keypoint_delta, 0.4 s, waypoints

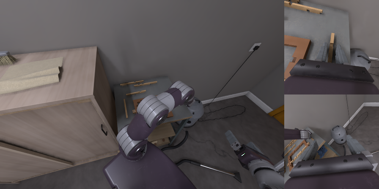R 443 492 151, 28 45 85, 87 24 -42, 94. L 261 679 592, -21 58 79, 97 0 26, 30. Base. Head 47 49. Camera 1508, 0 76 65, 100 0 0

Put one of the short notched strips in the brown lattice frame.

R500500500 L500508501 B500500500
